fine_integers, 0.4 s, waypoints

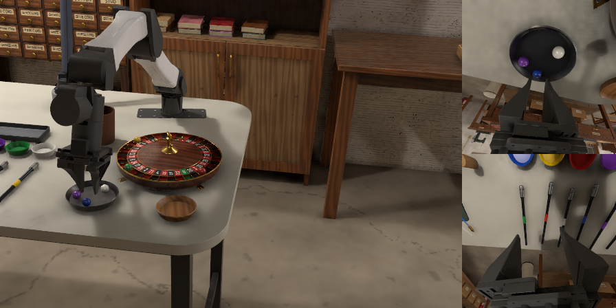R 399 -299 127, -2 -3 -100, -6 100 -3, 75. L 547 141 41, 30 -10 -95, 15 99 -5, 26. Camera 1506 332 621, -88 9 -46, 8 100 4
39892,-29888,12728,998,-31206,453,7500,54708,14080,4149,2010,28229,-1096,2571

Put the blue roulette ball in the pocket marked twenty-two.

39891,-29893,12729,1010,-31204,454,7500,55399,13462,1988,2062,28173,-1165,2554
